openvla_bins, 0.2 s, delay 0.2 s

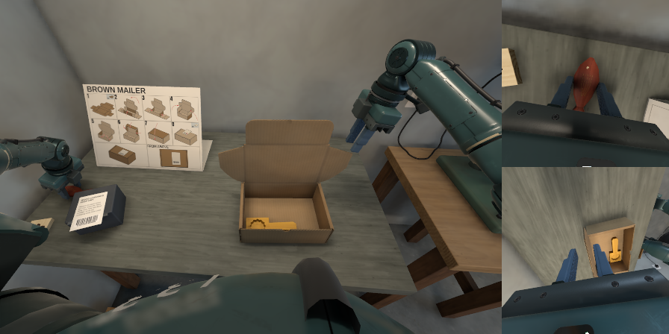R 270 -63 546, -17 70 70, 0 71 -71, 29. L -621 78 720, -34 62 71, 15 -71 69, 42. Base. Head 15 46. Camera 589, 0 -70 -72

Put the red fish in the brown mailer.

128 128 128 128 128 128 67 128 124 124 128 128 128 69 128 128 128 128 128
